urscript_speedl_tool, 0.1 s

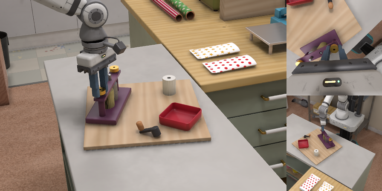R -145 595 1174, 1 100 0, -55 1 -84, 27. Camera 708, -2 47 88, 100 4 0

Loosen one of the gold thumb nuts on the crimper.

speedl(in_tool([0.000, -0.009, -0.010, -0.01, 0.01, -2.05]), a=5)
rq_move(200)
